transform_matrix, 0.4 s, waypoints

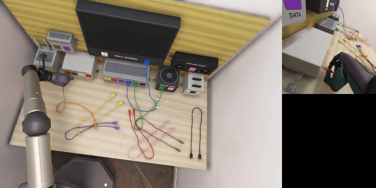R 728 132 48, 32 -3 -95, -8 -100 0, 0, tips 20 36 106, 19 56 108, 6 45 62, -10 43 56, -22 42 51. Base. Camera 310 -265 1158, 33 -6 -94, 12 -99 11
matrix: 0.943 -0.079 0.323 0.728 -0.075 -0.997 -0.026 0.132 0.324 0.000 -0.946 0.048; gripper: 0.000; thumb: 0.020 0.036 0.106; index: 0.019 0.056 0.108; middle: 0.006 0.045 0.062; ring: -0.010 0.043 0.056; little: -0.022 0.042 0.051
base: 0.000 0.000 0.000

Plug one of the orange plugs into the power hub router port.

matrix: 0.942 -0.032 0.333 0.730 -0.029 -0.999 -0.014 0.132 0.333 0.004 -0.943 0.047; thumb: 0.019 0.044 0.103; index: 0.021 0.048 0.104; middle: 0.006 0.044 0.063; ring: -0.010 0.043 0.055
base: 0.000 -0.001 0.000
